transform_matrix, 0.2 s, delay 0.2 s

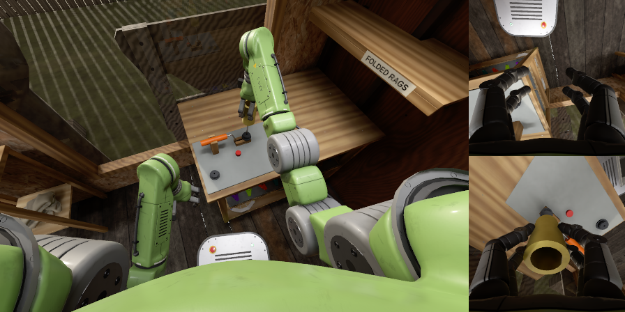R 592 -117 995, 0 0 -100, -87 50 0, 34, tips 19 -25 146, 18 25 146, -18 26 146, -18 -27 146. L 290 157 877, 0 0 -100, 0 100 0, 58, tips 18 37 147, 18 -37 147, -18 -37 147, -18 37 147. Base. Camera 98 -6 1518, 49 -5 -87, -10 -100 0
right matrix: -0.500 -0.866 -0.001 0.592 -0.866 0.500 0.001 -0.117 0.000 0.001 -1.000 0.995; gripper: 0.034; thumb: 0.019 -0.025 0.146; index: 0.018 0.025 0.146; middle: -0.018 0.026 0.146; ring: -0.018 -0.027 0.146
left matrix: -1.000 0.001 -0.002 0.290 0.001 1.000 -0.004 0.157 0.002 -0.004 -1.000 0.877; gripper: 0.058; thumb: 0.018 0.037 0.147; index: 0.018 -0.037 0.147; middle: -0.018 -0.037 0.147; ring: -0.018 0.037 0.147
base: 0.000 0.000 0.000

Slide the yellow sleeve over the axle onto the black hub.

right matrix: -0.499 -0.866 0.000 0.592 -0.866 0.499 0.002 -0.116 -0.002 0.001 -1.000 0.916; gripper: 0.019; thumb: 0.019 -0.013 0.142; index: 0.019 0.006 0.139; middle: -0.017 0.006 0.140; ring: -0.017 -0.006 0.139
left matrix: -1.000 0.001 -0.002 0.290 0.001 1.000 -0.003 0.157 0.002 -0.003 -1.000 0.877
